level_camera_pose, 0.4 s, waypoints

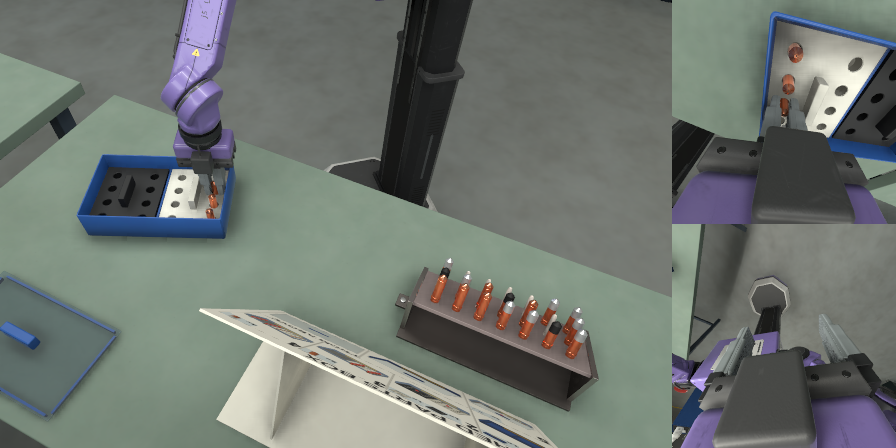R -232 146 1281, 0 100 0, -28 0 96, 94. L -204 694 626, 1 100 1, -100 1 -1, 13. Base. Camera 1587, 3 79 61, 100 -4 0
R442537570500600500472500596094 L449674406501600501400501499013 B500500500

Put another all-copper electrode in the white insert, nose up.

L449674406501600501400501499028
